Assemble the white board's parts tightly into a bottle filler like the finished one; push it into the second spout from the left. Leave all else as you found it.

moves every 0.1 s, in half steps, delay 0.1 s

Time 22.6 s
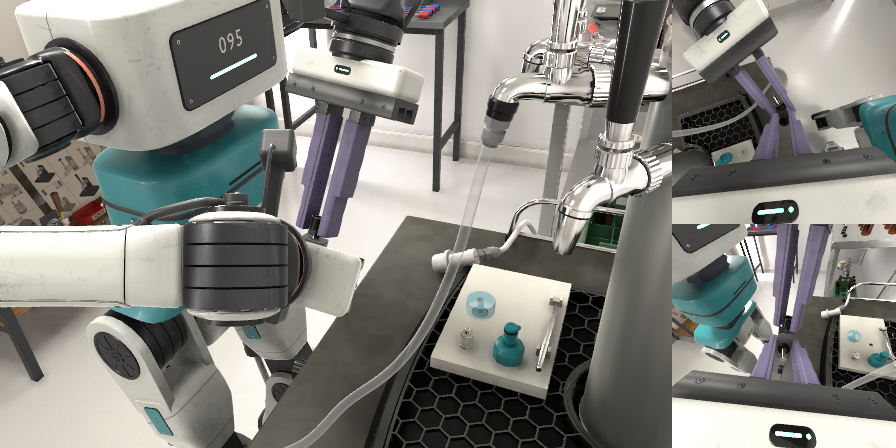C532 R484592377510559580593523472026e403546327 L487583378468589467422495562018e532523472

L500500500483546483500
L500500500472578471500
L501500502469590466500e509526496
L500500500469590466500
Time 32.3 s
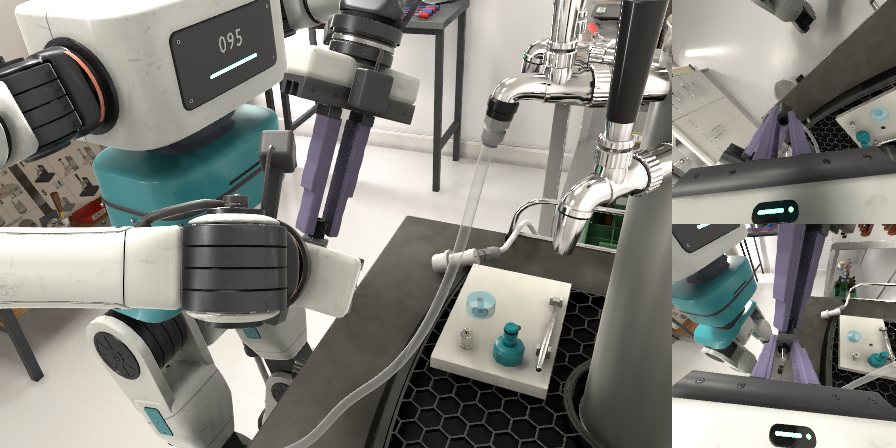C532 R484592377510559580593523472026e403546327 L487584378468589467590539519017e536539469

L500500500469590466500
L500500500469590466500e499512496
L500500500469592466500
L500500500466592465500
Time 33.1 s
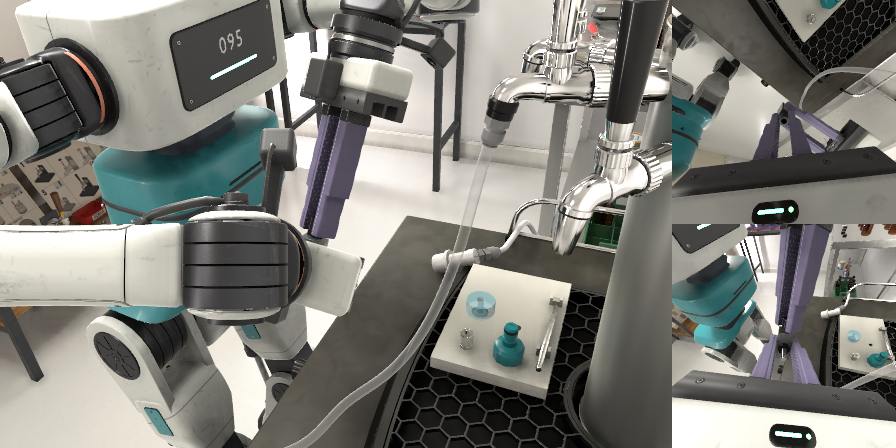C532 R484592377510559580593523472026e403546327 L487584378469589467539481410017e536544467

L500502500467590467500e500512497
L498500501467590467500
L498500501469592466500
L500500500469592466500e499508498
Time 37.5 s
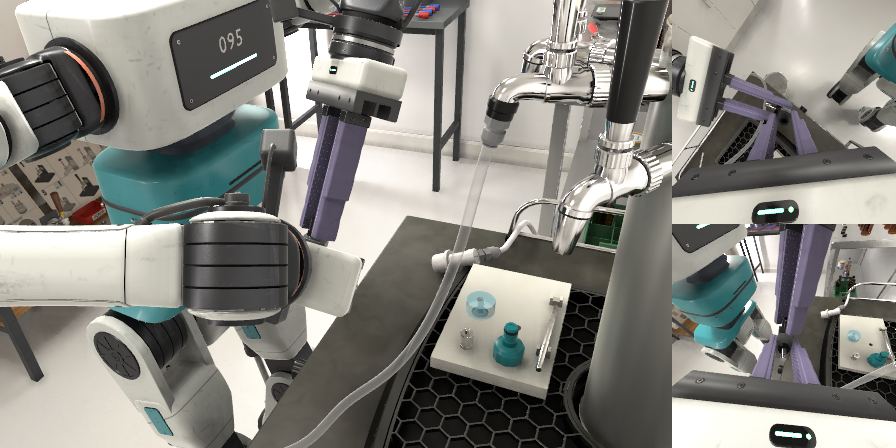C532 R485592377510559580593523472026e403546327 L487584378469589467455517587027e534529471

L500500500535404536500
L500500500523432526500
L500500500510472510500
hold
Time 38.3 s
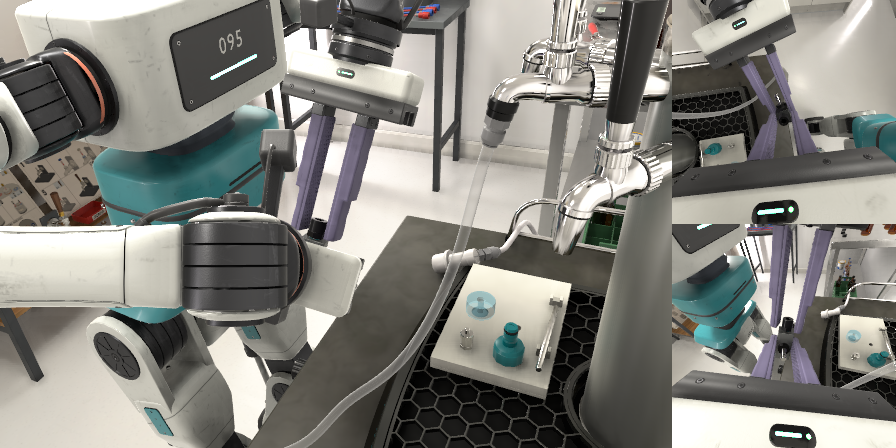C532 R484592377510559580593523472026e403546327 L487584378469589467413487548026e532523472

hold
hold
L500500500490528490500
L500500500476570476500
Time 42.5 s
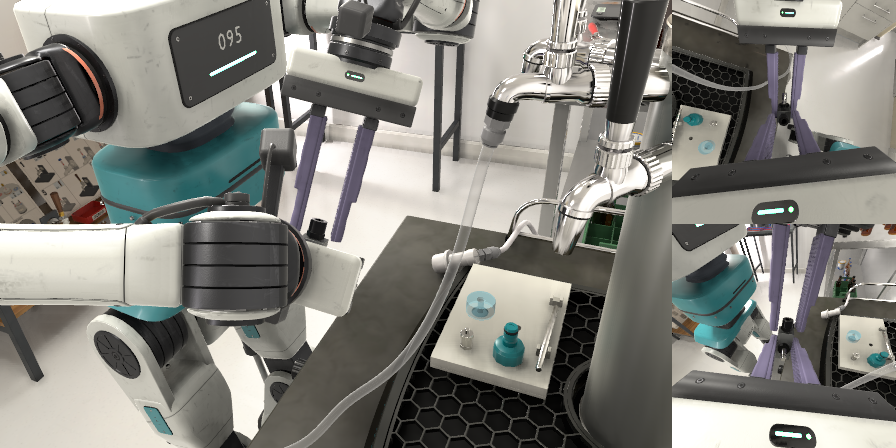C532 R484592377509559580593523472026e404545327 L487584378469589467405471511042e535551465

hold
L502494503501498502500
L511478509502492503500
L522470511508478504500e505476511
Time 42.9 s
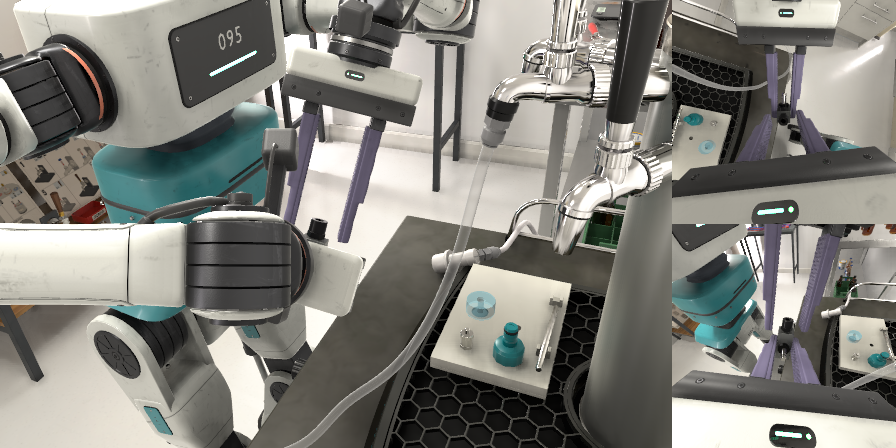C532 R485592377509559580593523472026e404545327 L487584378469589467405470511046e535551465

L531482505516452509500e503472508
L537498496523426516500e501476504
L540512491527410518500e498482501
L539522490527402518500e496484498
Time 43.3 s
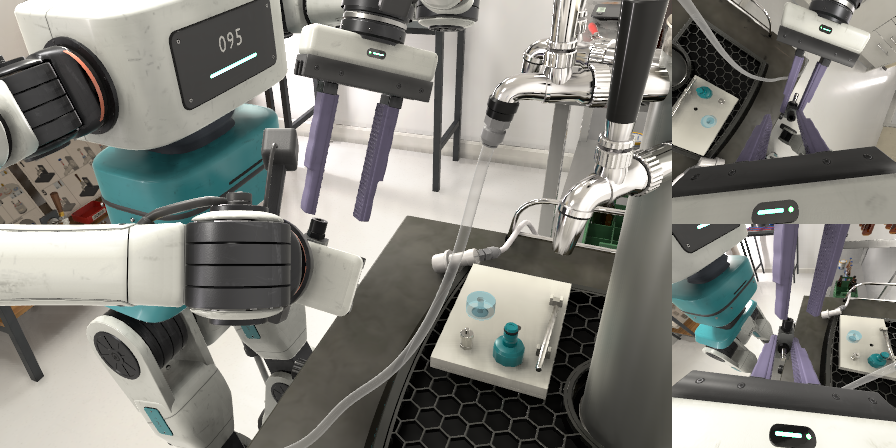C532 R485592377509559580593523472026e404545327 L493580380474591467410464474046e536546467

L538522488523400518500e497484500
L539522490520398518500e497488500
L539522490517398517500e496488498
L539522490515398519500
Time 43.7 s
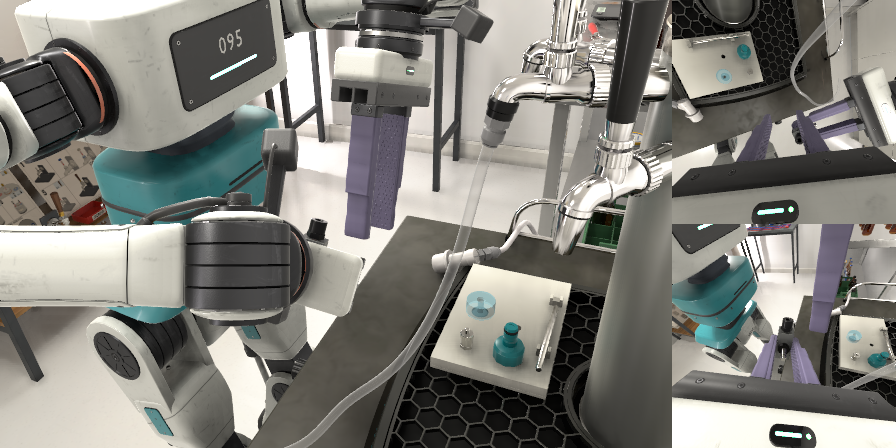C532 R485592377509559580593523472026e404546327 L502585377485594468460465415046e535543467

L539522490513398518500
L539522490509398516500
L539522490506396515500
L538520488501396516500e494490495
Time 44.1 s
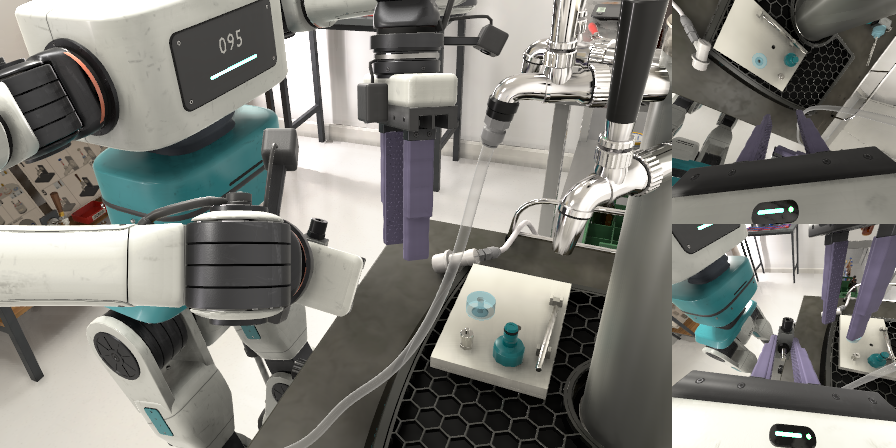C532 R485592377509559580593523472026e404546327 L511590375497595470536473411046e534542465

L539520490499396516500
L539520490496396515500
L539522490493396515500
L538522488492398513500
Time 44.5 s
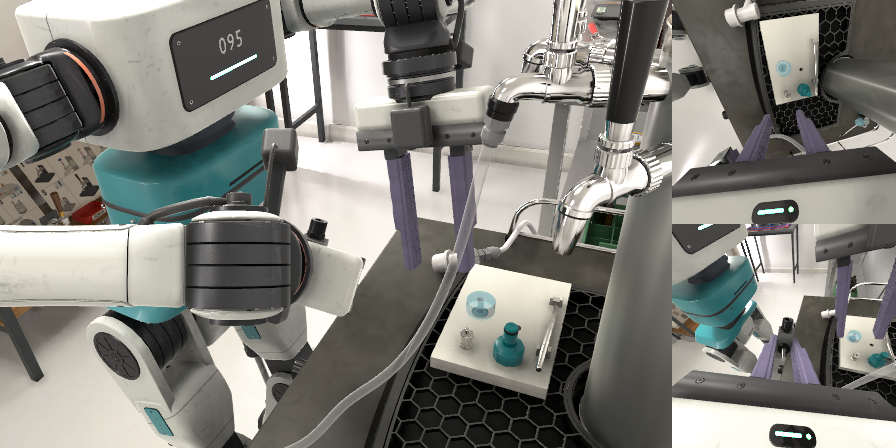C532 R485592377509559580593523472026e404546327 L519594373508596472592482465046e533541463

L538520488488398514500e491502487
L539522490485400513500e492502489
L536524489484408511500
L532530490486424507500
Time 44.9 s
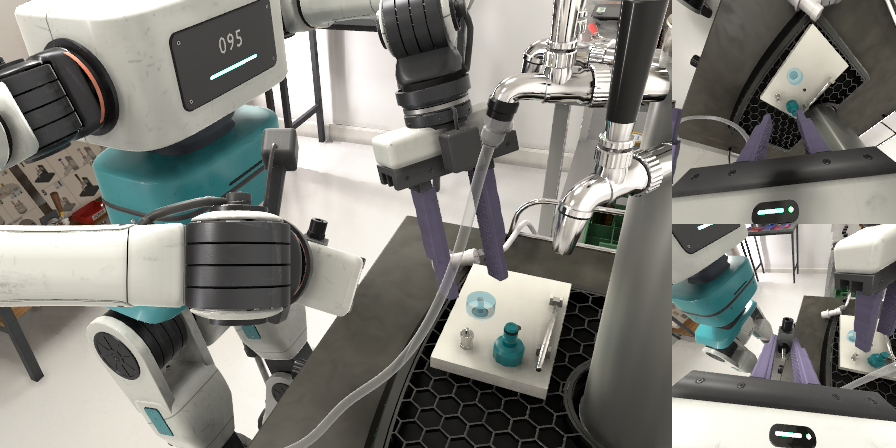C532 R485592377509559580593523472026e404546327 L528599370520595475591492541046e531542460

L524536488491454504500
L515536490496480501500
L509520496
hold
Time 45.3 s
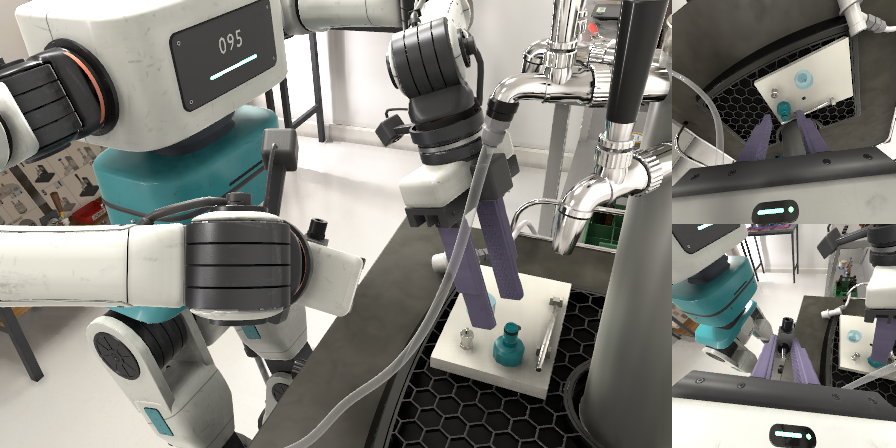C532 R485592377509559580593523472026e404546327 L534606368526594477569499573046e529547457

L500498500498500501500
hold
L502504499
L504518495
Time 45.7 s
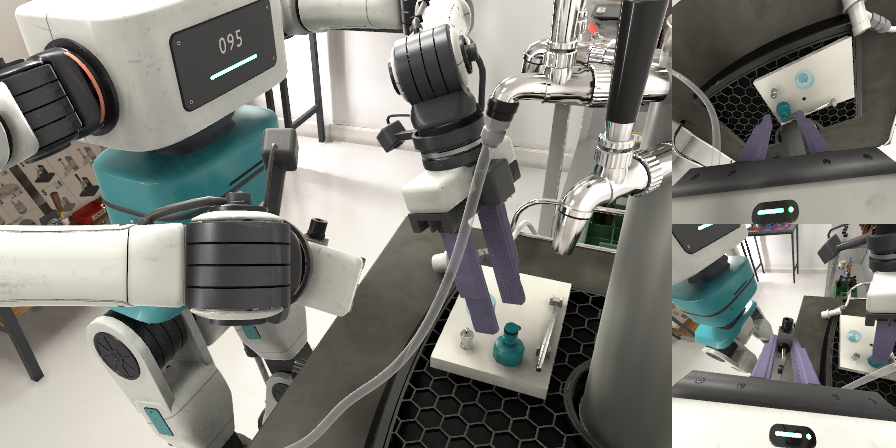C532 R485592377509559580593523472026e404546327 L534607368525594476568500573046e529547458

L506532491
L509540489
L509542492498500501500
L508532494
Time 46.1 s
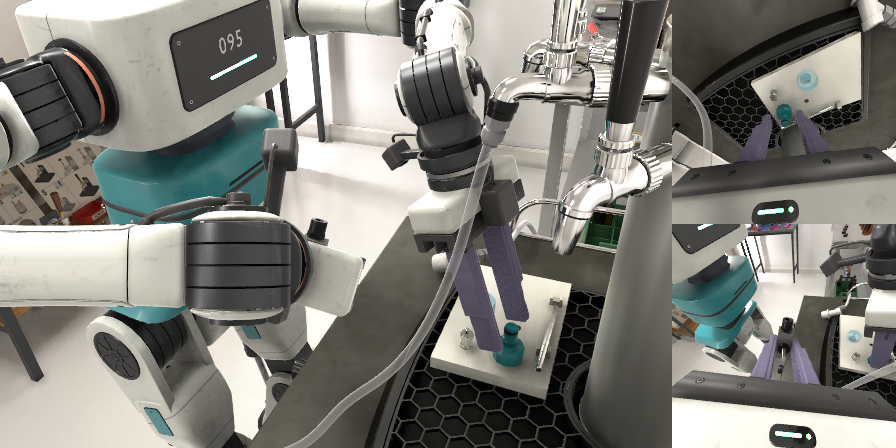C532 R485592377509559580593523472026e404546327 L535613366525594476568500573046e528551456

L507522495500500500500
L502510496
hold
hold
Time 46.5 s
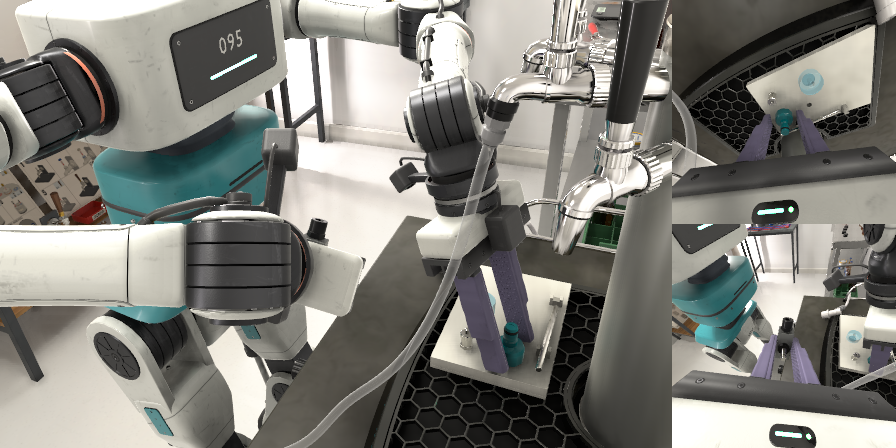C532 R485592377509559580593523472026e404546327 L537618365525594476568500573046e528554456

L500500500500500500460
L500500500500500500460
L500500500500500500460
L500500500500500500460
L500500500500500500490
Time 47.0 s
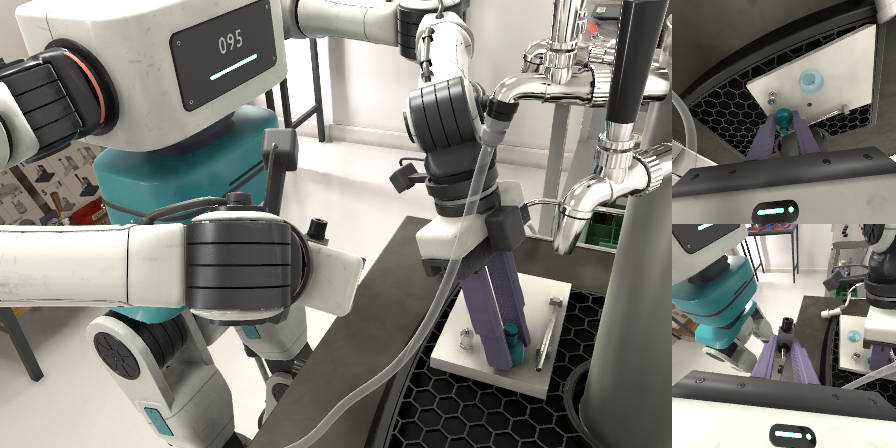C532 R485592377509559580593523472026e404546327 L537618365525594476568500573031e528554456

L500500500500500500490
L500500500500500500490
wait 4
Re500500500 L500484500e500484500
L498468501
L491450504497496502500
L478438510495494506500
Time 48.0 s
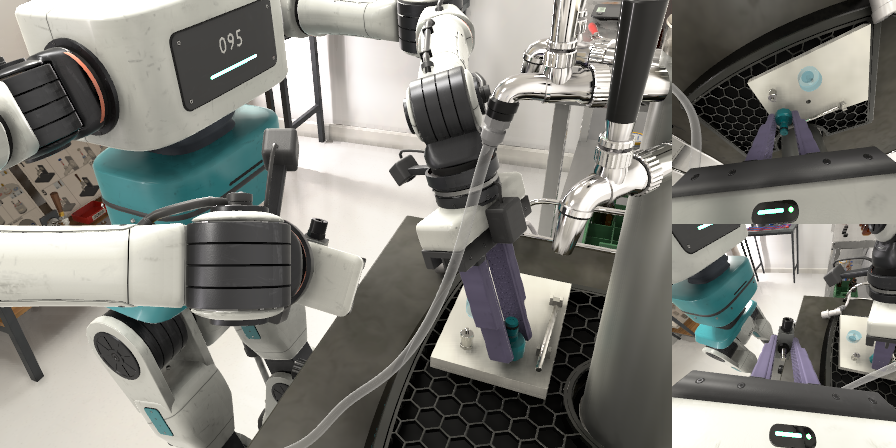C532 R485592377509559580593523472026e404546327 L537615365525594476568500573031e528551456

L458428520491490511500
L436428527487484516500
L425428533487480519500e520468532
L421430533485480520500e518468533
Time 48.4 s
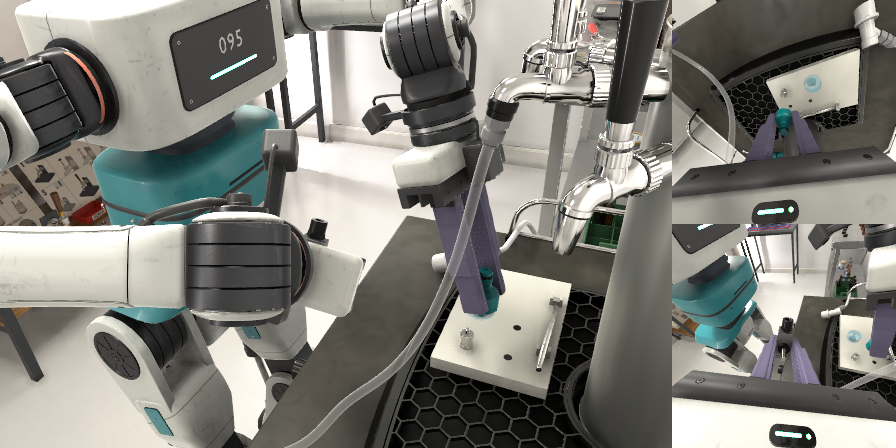C532 R485592377509559580593523472026e404546327 L527600369520593471561511578031e532545461

L419430534484480523500
L419432534486480525500
L419432534487480524500
L421434533489480522500
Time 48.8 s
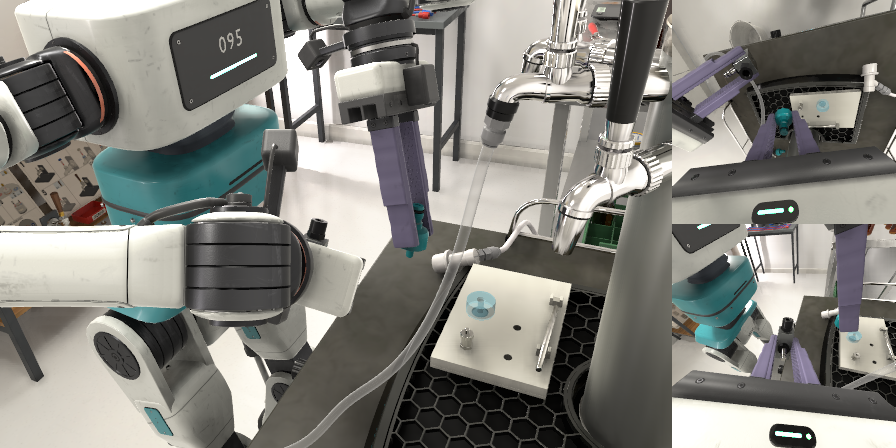C532 R485592377509559580593523472026e404546327 L510584376510592461546530584031e535540468

L426446527490482521500
L438464519492486520500
L456494506495492513500
L477516494
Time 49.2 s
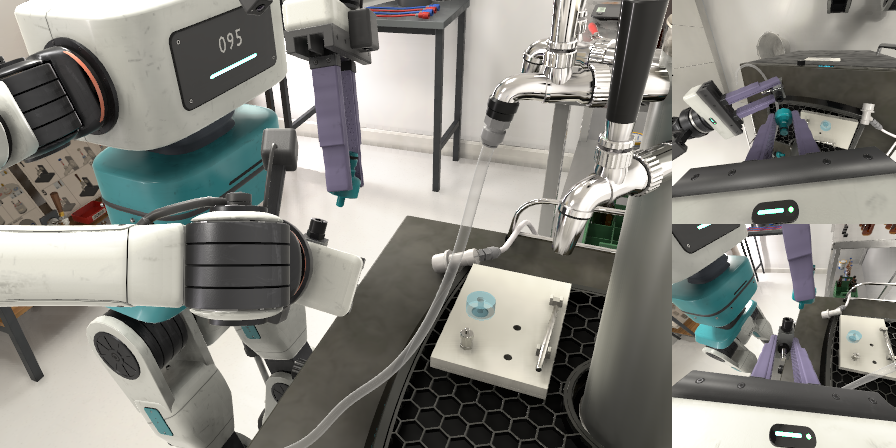C532 R484592377509559580593523472026e404546327 L494573382502589455528543586031e536536469

L490516492
hold
hold
hold
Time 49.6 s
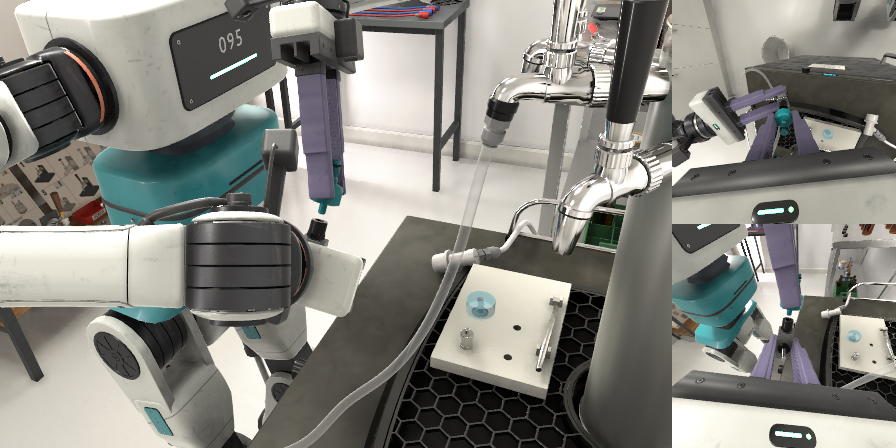C532 R485592377509559580593523472026e404546327 L491575381501589454526544586031e535538468

L499504498
L498510497
L496510498
L496508498
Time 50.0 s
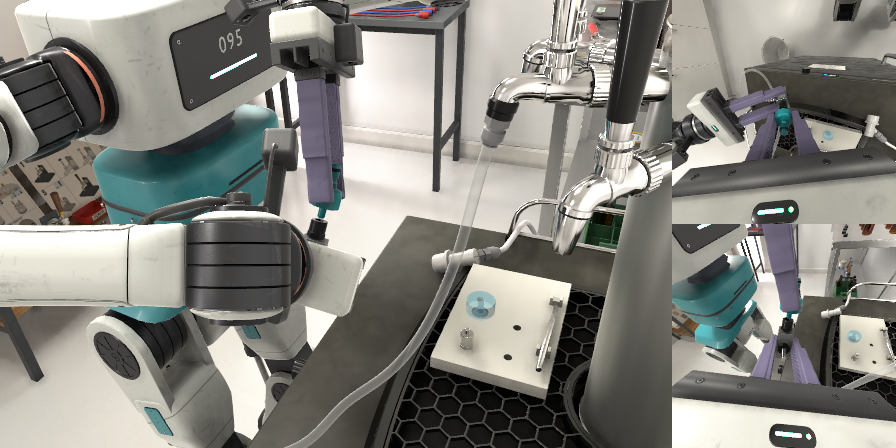C532 R485592377509559580593523472026e404546327 L490576381500589454526544586031e535538468

L498508497
L498508497
L498508497e500498500
L496508498e500498500
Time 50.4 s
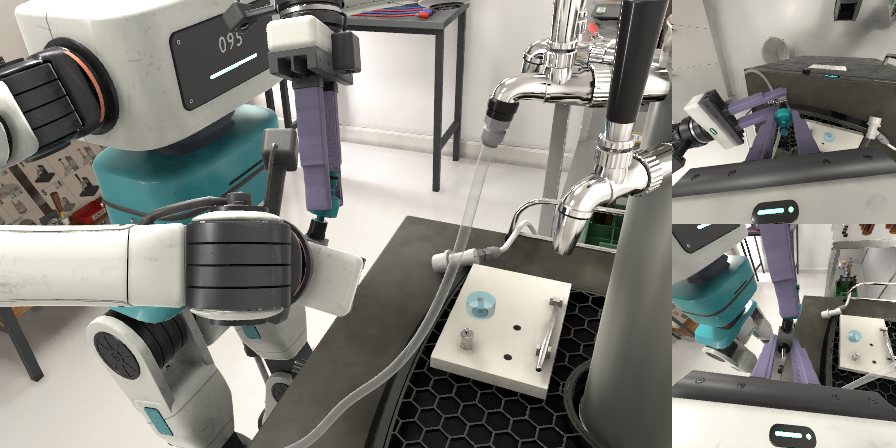C532 R485592377509559580593523472026e404546327 L490578380500589454526544586031e535539467

Le500500500
hold
hold
hold
L499504498
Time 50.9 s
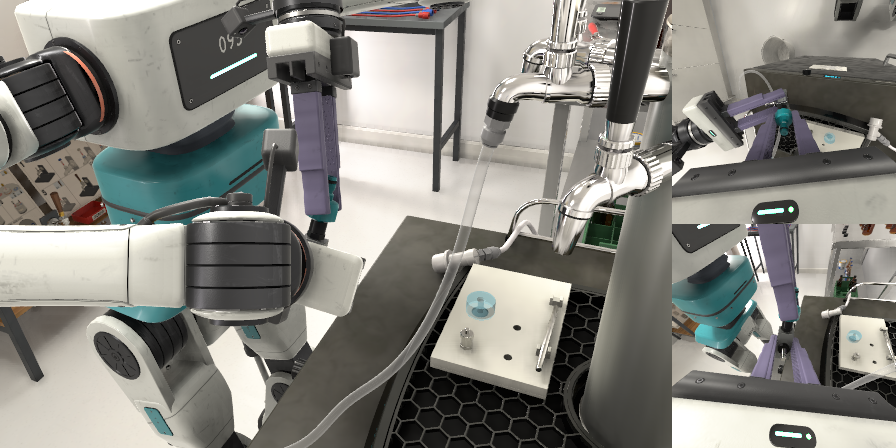C532 R484592377509559580593523472026e404545327 L489579380500589454526544586031e535539467

L498510497
R500500500502502499500 L497512495
L495514496
L495516496
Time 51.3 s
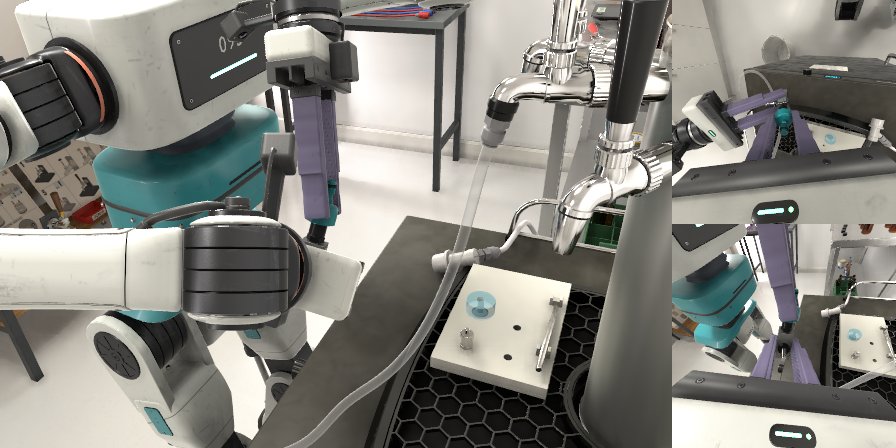C532 R484593376510559580593523472026e403546327 L489580379501589454526544586031e535539467

R502492503 L494518495
L494520495
L491522494
L492520496
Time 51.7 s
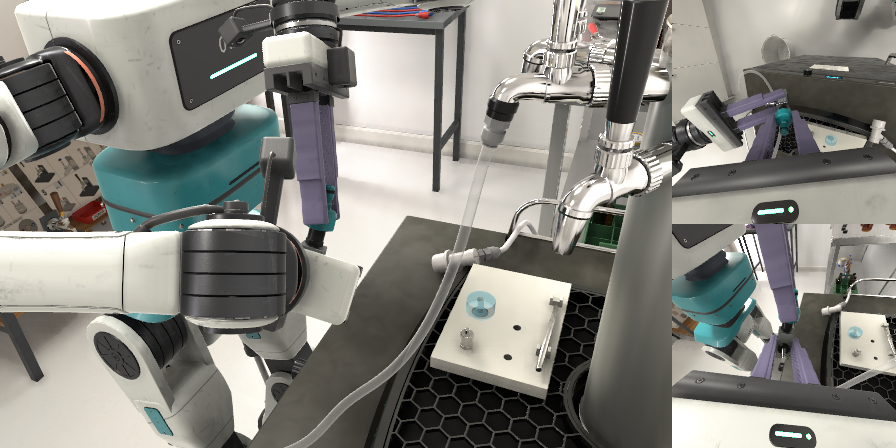C532 R484594376509560579593523471026e403546327 L489581379501589454526545586031e534540466

hold
L497510500
L500502503
L502498503
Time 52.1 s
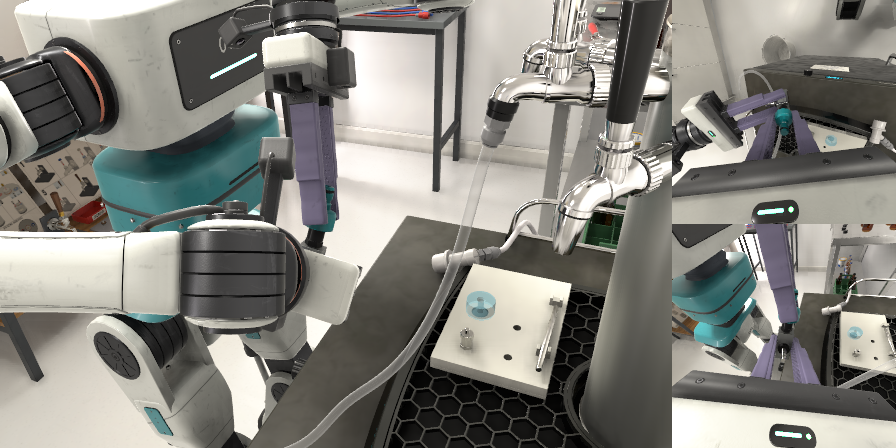C532 R484594376509560580593523472026e403546327 L489581379501589454526545586031e534540466

L502496503
hold
L501502502
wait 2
L501500502
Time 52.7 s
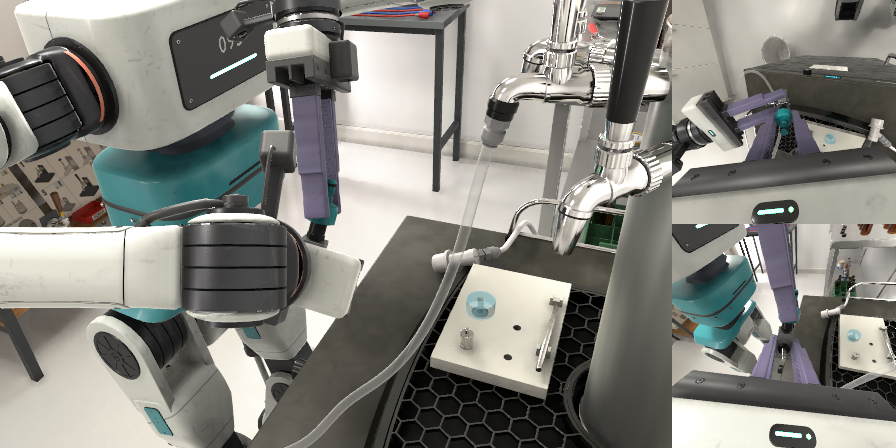C532 R484592377510559580593523472026e403546327 L489580380501589454526544586031e535539467

L502496503
L502496503
hold
hold
L501498502500500500510
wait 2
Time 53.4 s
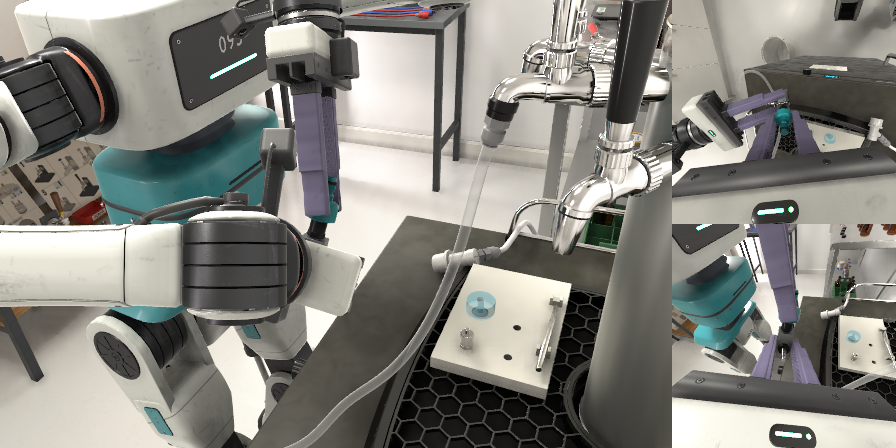C532 R485592377510559580593523472026e403546327 L489579380501589454526544586031e535539467

hold
hold
hold
L503490505
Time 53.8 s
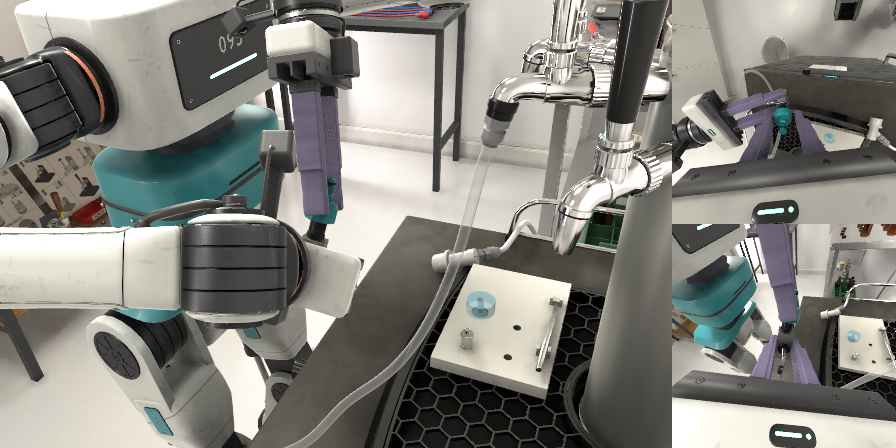C532 R485592377510559580593523472026e403546327 L490579380501589454526544586041e535539467

L510472510
L525468512502502496500
L546478510508504490500
R497500500501504509500 L560510499513508484500
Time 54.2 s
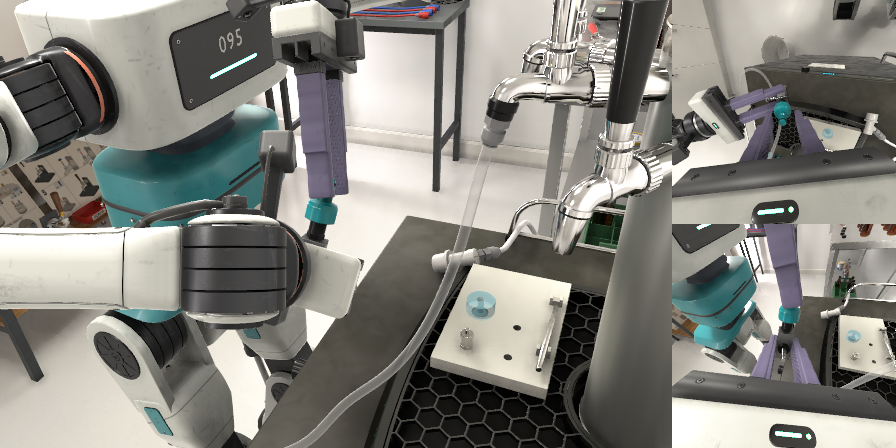C532 R484592377510559580593523472026e403546327 L492574382501589454528543586041e535537469

R490500500507512524500 L566550486517510479500
R483500500514522541500 L564576477519512475500e487512475
R477500499518532558500 L562584474519512475500e484514470
R473498499520536571500 L562582474520512476500e482520467
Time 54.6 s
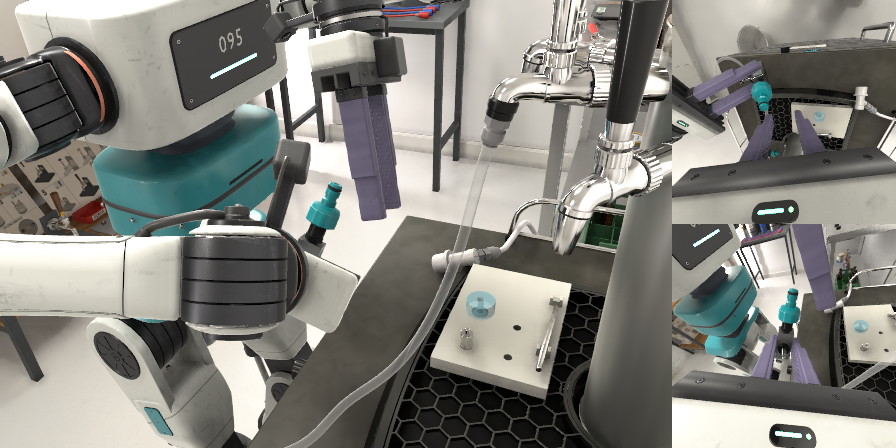C532 R482592377507556583585541465026e403546327 L506583380512593465539528588041e534538467

R470498499522536580500 L562582474520512476500e478520464
R468500500521536586500 L559578476518510480500
R468500500517534588500e498494501 L548570478514510485500
R470498499517532588500e500502500 L535558483509506489500
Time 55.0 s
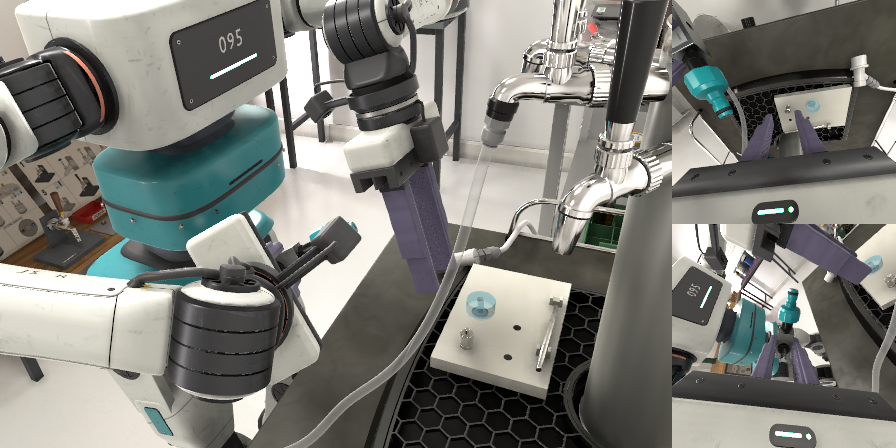C532 R476592377501545589535584458026e402546327 L520601374525594478550507586041e530542459

R476498500516532589500e497508500 L522546490
R490500500514534590500e499516498 L511530492500500497500
R510498500513540589500 L505512497
R522498504513542586500
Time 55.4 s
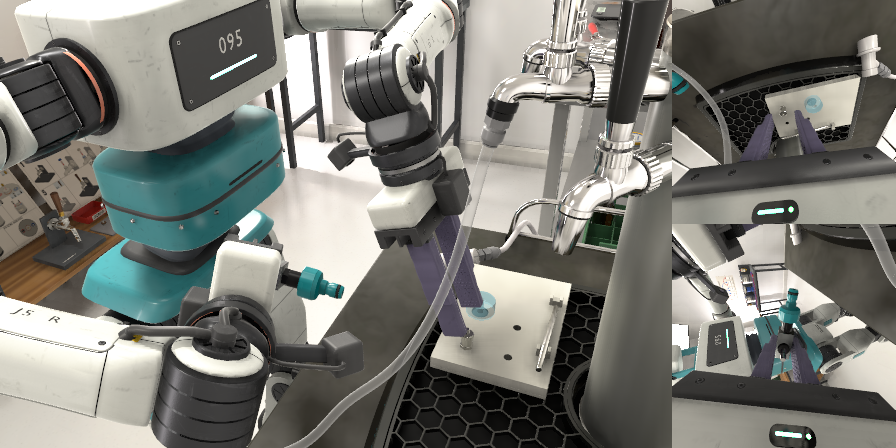C532 R471592376498533594463587469026e402548326 L525611371529594482553500585041e527547456

R529498504513544586500e493508500
R533500502515542585500
R533500502519540584500e493512500
R530498501522538580500
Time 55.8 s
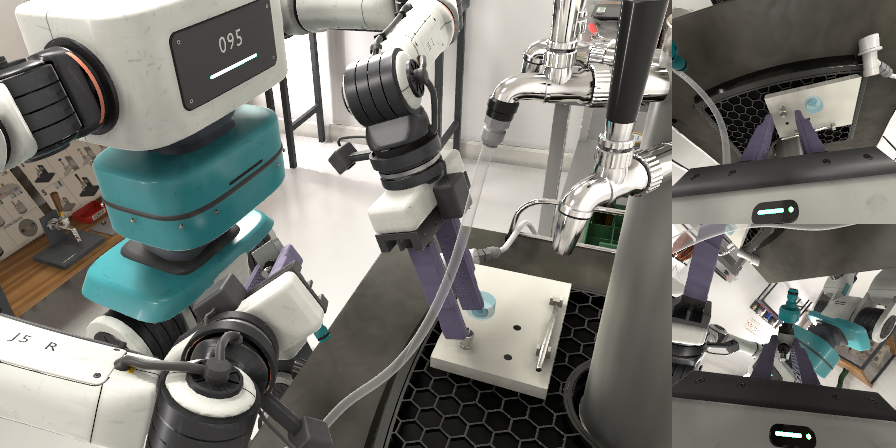C532 R477592377510525596411546497026e401549326 L525612371529594482553500585041e527547456

R526498502521534573500
R523498501518526561500
R517500500515518546500e497508500
R512500499509512528500
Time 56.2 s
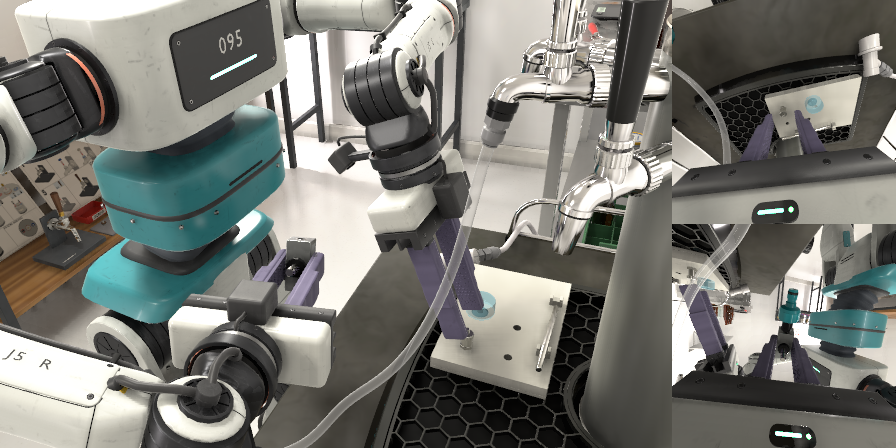C532 R483591377522519596403491524026e400550327 L525611371529594482553500585041e527547456

R504500499505506511500
hold
hold
hold
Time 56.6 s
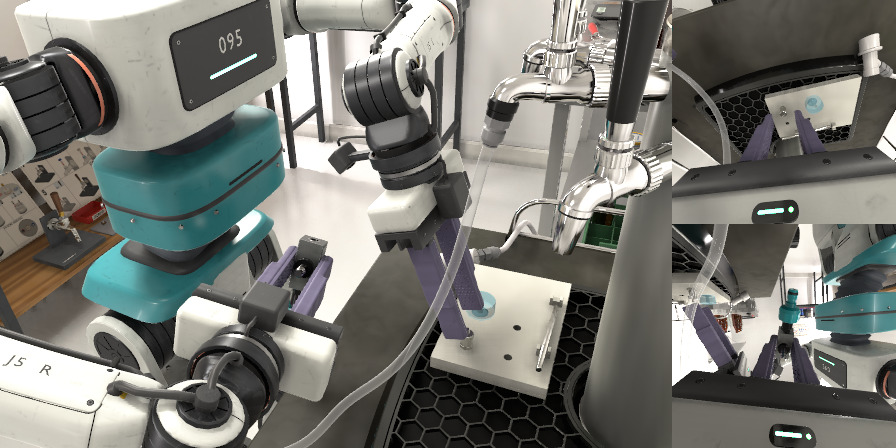C532 R485592377525518595407478529026e399551327 L525611371529594482553500585041e527547456

L505518497500502500500
L509534492
L509536492
L508528494
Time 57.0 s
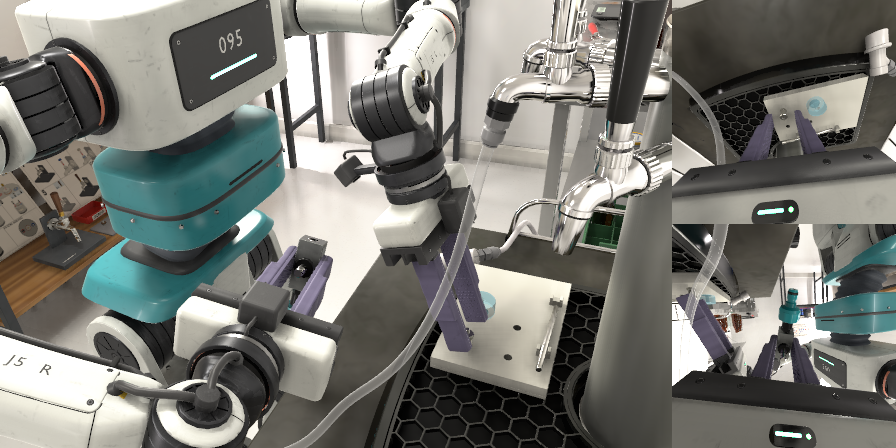C532 R485592377525518595407478529026e399551327 L527616370529594482553500585041e527549455

L505516497
hold
L500500500
hold
L500500500500500500460
hold
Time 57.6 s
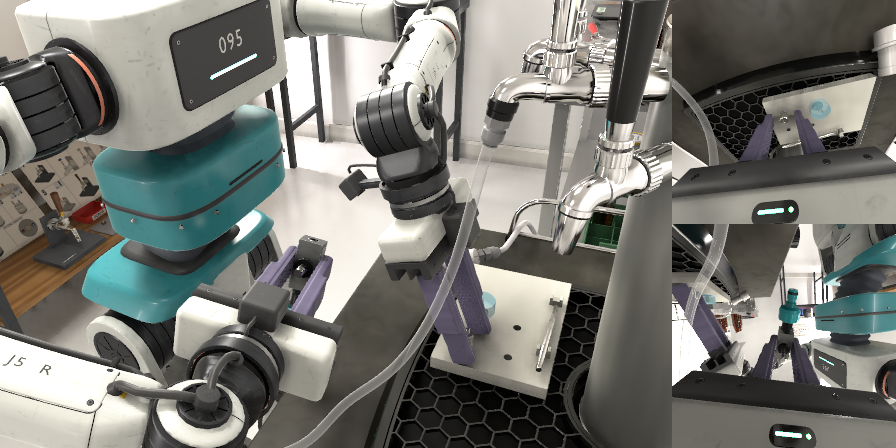C532 R485592377525518595407478528026e399551327 L528619370529594482553500585041e527552455

hold
hold
hold
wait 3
L500484500
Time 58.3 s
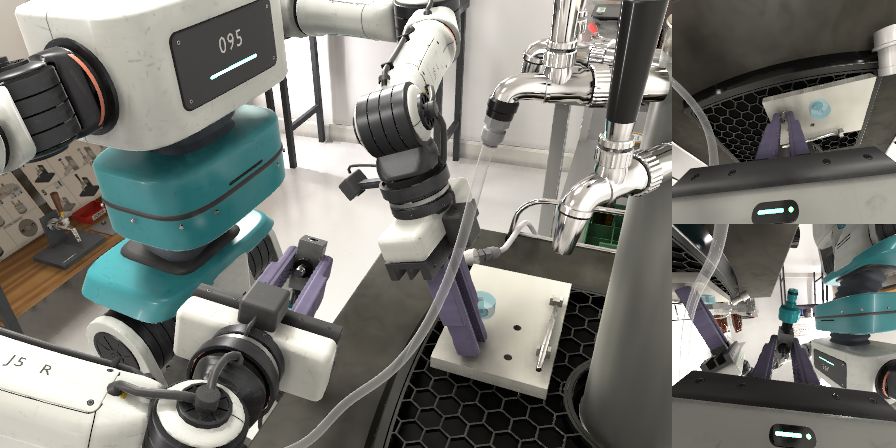C532 R485592377525518595407478528026e400551327 L528619370529594482553500585013e527552455

L498468501498498501500
L487450506496490505500
L471438511494478512500e503468508
L449432518490462521500e503466508
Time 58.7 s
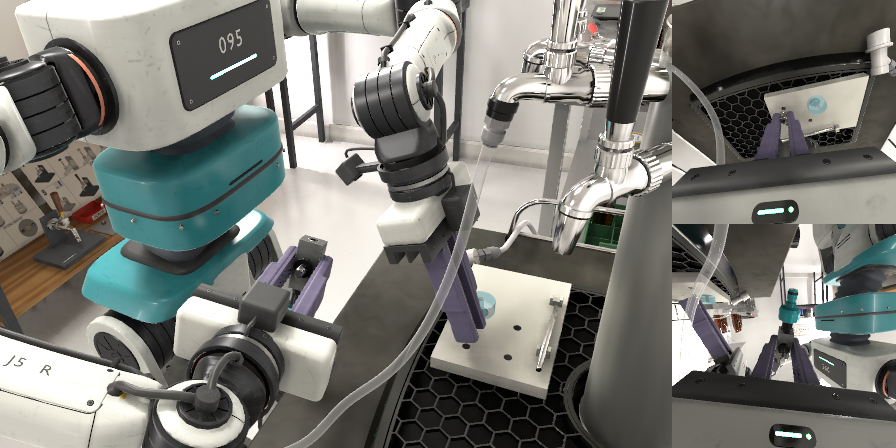C532 R485592377525518595407478528026e399551327 L526613370528594481550502586013e527549455

L432428525489448527500e504470512
L425426528489442530500
L422426528490438531500
L420426529491438533500
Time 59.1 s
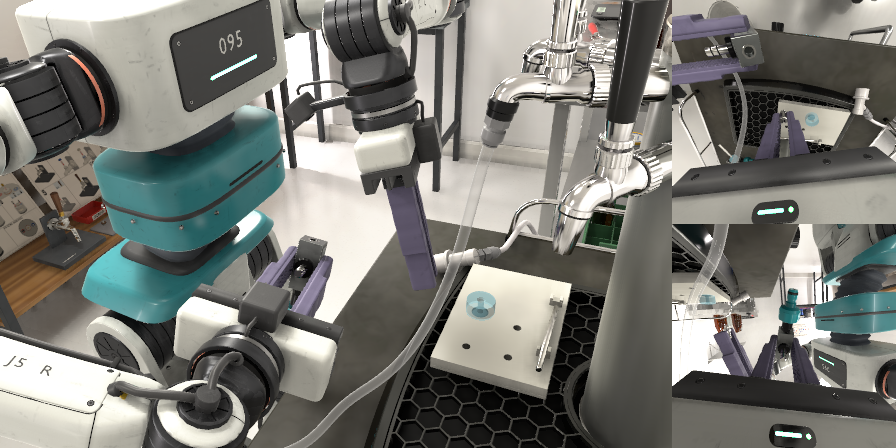C532 R485592377525518595407478528026e399552327 L513597375517597481515517597013e528542457

L422430528496440532500
L428442523498446528500
L435462516499454523500e491484494
L456490504499472516500e495494496
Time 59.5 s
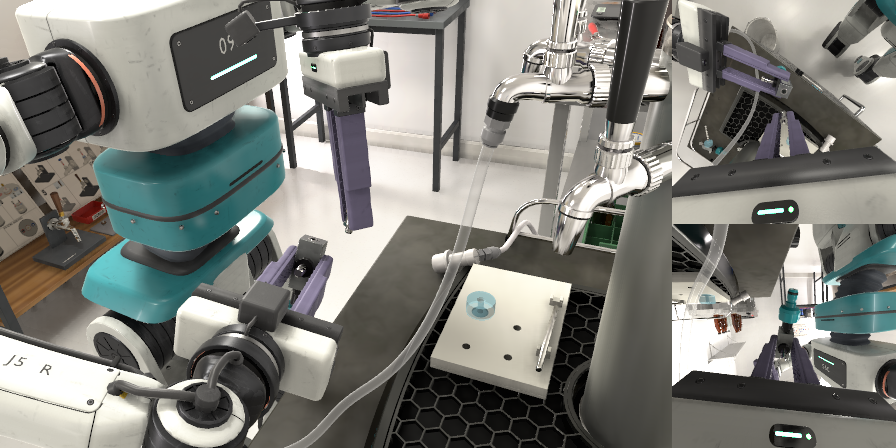C532 R485592377525518595407478528026e399552327 L496582381503598481467519592013e527537457

L477514494500488507500
L491518494
L498506497
hold
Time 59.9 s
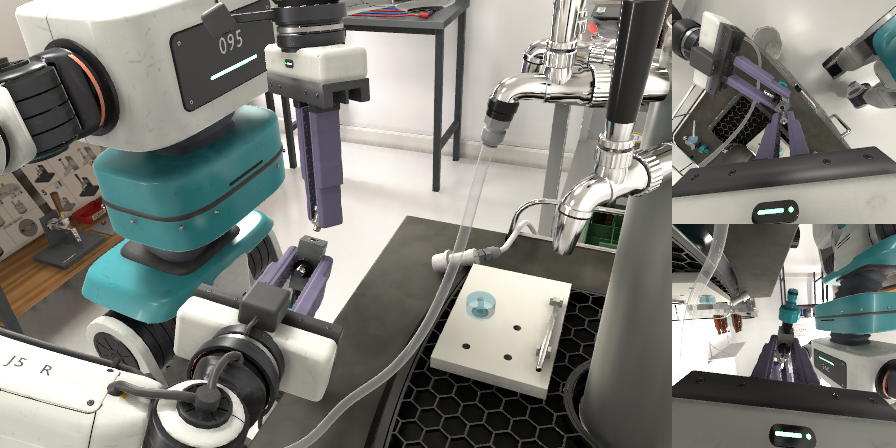C532 R485592377525518595407478528026e399552327 L489582381499598481453517587013e526537456

hold
L498504497498500501500
L497508495497500500500
L497508495
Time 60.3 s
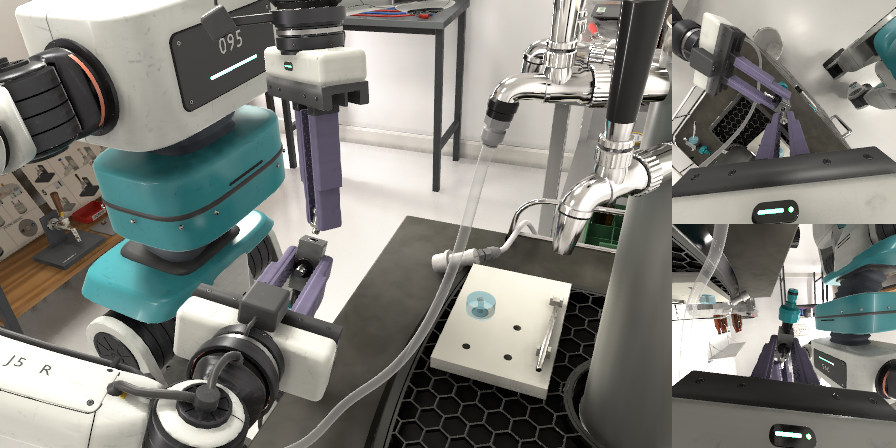C532 R485592377525518595407478528026e399552327 L489583380499598480453517587013e526538456

L497508495
L498508497
L499508498
L499504498
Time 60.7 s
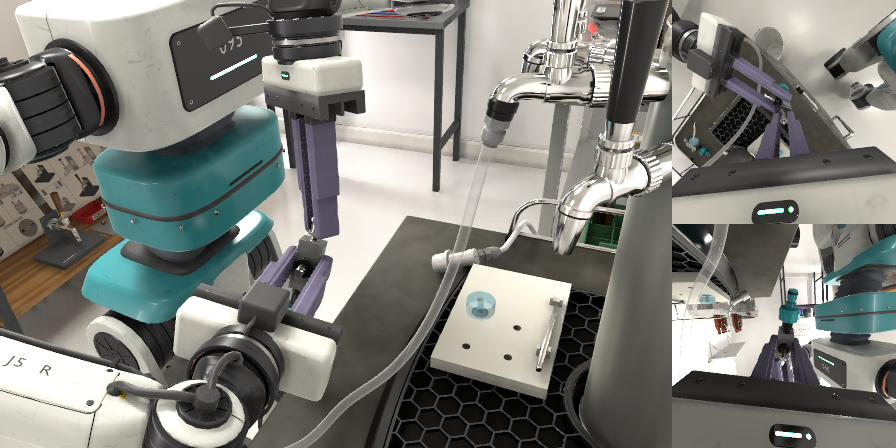C532 R485592377525518595407478528026e399552327 L488585379499598480454518587013e526538456

hold
hold
L500502497486536488500
L501500494473572472500
L501498494470586467500
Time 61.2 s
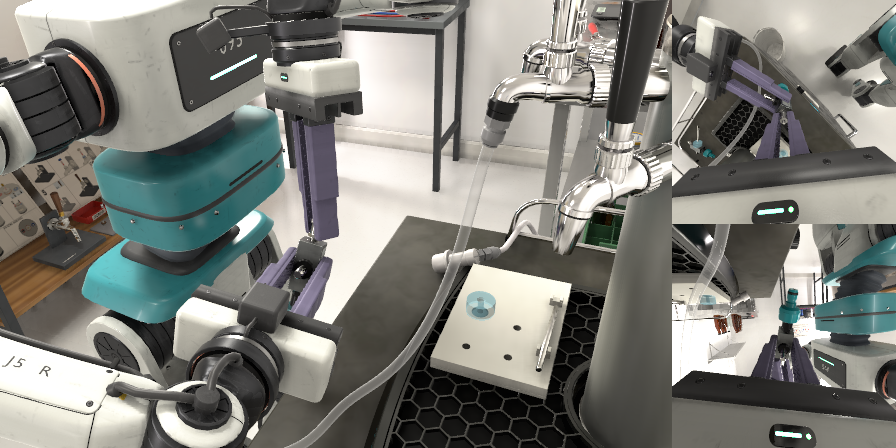C532 R484592377525518595407478529026e399552327 L488585379501597476464523590013e527539457

L500498493471586469500e537514543
L497500492471586469500
L495500493471586469500
L495498493471586469500
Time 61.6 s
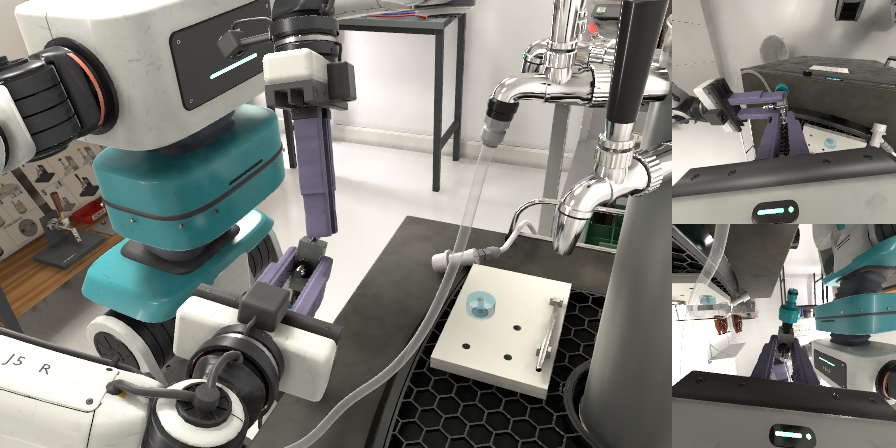C532 R485592377525518595407478529026e399551327 L489584378501588453533545583013e535542466

L494498495471586469500
L492498496470586467500e527538549
L492498499470586467500e520538542
R501498502500500500500 L492500499471586469500
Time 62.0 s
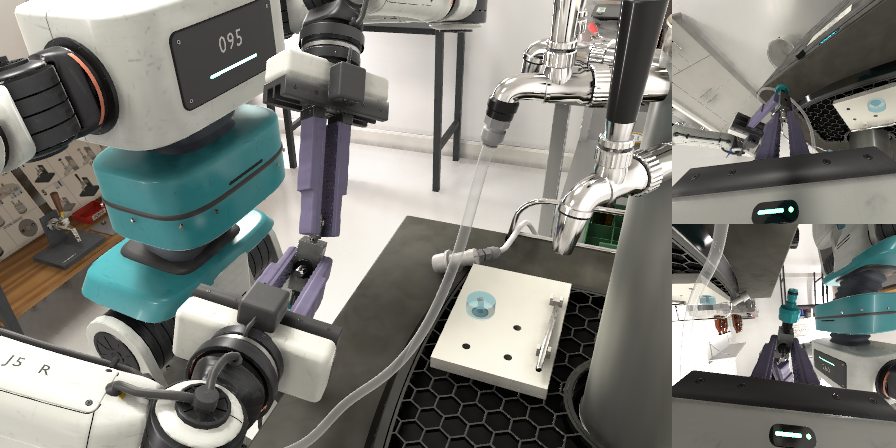C532 R484592377525518595407478529026e399551327 L488584377485577438584543532013e542551477

L492500499472584471500
L494498502472582471500
L495494503472580471500
L497494502481554479500
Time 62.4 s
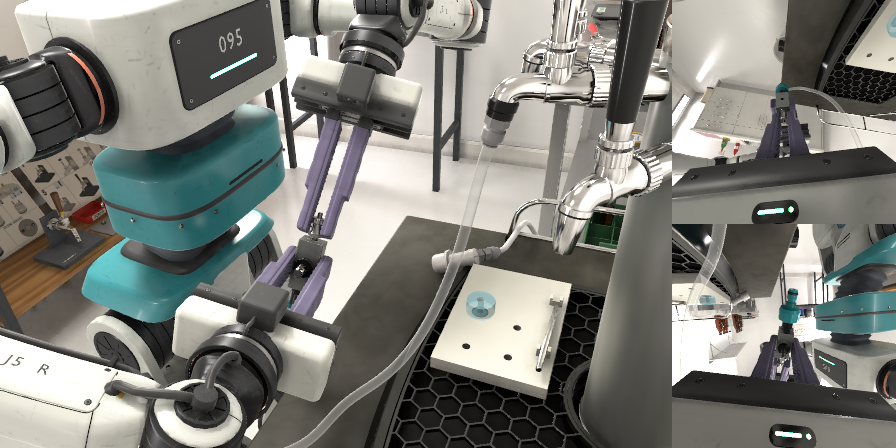C532 R485591377525518595407477529026e399551327 L486583377461569439592521466013e543560482

L498496501492520491500
L498498501499504498500
hold
hold
